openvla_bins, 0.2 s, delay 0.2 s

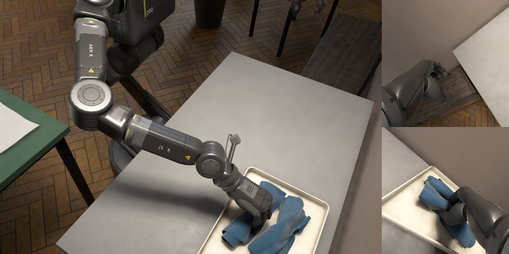R 178 228 790, 17 72 68, 86 22 -45, 0, tips 20 39 122, 16 56 126, 4 51 126, -13 48 122, -28 50 109. L 413 -424 1068, -1 66 75, -84 -41 35, 47, tips 15 -15 124, 21 -78 125, 4 -78 125, -13 -78 121, -28 -80 110. Base. Camera 767, 1 -66 -75

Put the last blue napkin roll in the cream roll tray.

136 132 124 128 124 124 0 128 128 128 128 128 128 128 128 128 128 128 128 128 128 128 128 128 128 128 128 128 127 128 128 128 128 128 128 128 128 128 128 128 128 128 128 128 128 128 128
